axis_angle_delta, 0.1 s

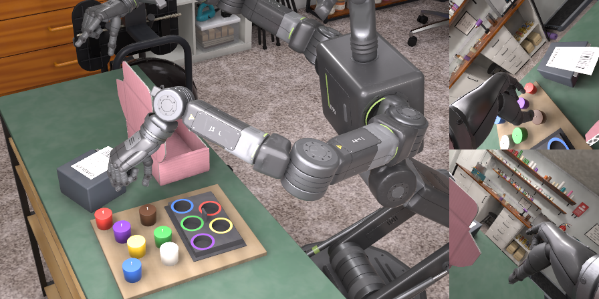R 698 -271 239, 45 30 -84, 70 46 54, 72, tips 15 -12 123, 16 106 124, 6 44 74, -10 40 66, -21 39 60. L 680 168 116, -1 0 -100, -100 0 1, 28, tips 15 -17 124, 15 -76 125, 6 -44 75, -10 -40 66, -21 -39 60. Base. Camera 776 1285 988, -22 -79 -58, -96 27 0

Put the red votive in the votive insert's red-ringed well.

right position: 0.0 0.0 0.0; gripper: 7.2; thumb: 0.0 0.0 0.0; index: 0.0 0.0 0.0; middle: 0.0 0.0 0.0; ring: 0.0 0.0 0.0; little: 0.0 0.0 0.0
left position: 5.4 0.3 -1.8; rotation: 0.01 -0.99 0.10 0.6; gripper: 2.8; thumb: 0.0 0.0 0.0; index: 0.0 0.0 0.0; middle: 0.0 0.0 0.0; ring: 0.0 0.0 0.0; little: 0.0 0.0 0.0
base: 0.0 0.0 0.0
